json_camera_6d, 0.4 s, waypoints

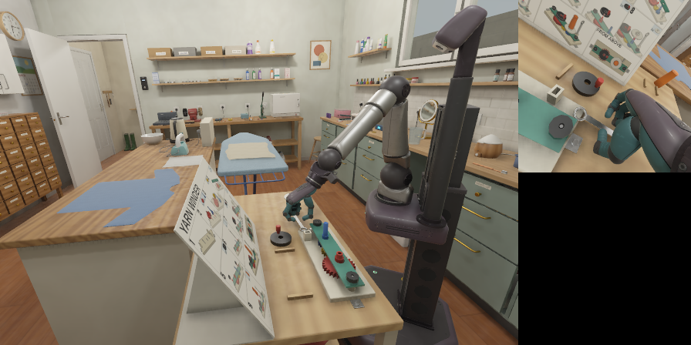R 138 171 851, 5 97 22, -99 8 -9, 11, tips 17 28 106, 17 66 108, 6 43 74, -10 40 64, -22 39 59. Base. Camera 469, -4 -94 -33
{"arm": {"position": [0.138, 0.171, 0.851], "rotation": [0.105, 0.213, -0.971, -0.993, 0.076, -0.091], "gripper": 0.011, "thumb": [0.017, 0.028, 0.106], "index": [0.017, 0.066, 0.108], "middle": [0.006, 0.043, 0.074], "ring": [-0.010, 0.040, 0.064], "little": [-0.022, 0.039, 0.059]}, "base": [0.000, 0.000, 0.000]}

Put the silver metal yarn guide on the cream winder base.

{"arm": {"position": [0.137, 0.143, 0.842], "rotation": [0.104, 0.214, -0.971, -0.993, 0.077, -0.090], "gripper": 0.012, "thumb": [0.017, 0.028, 0.107], "index": [0.017, 0.065, 0.108], "middle": [0.006, 0.044, 0.074], "ring": [-0.010, 0.040, 0.066], "little": [-0.021, 0.040, 0.060]}, "base": [0.000, 0.000, 0.000]}
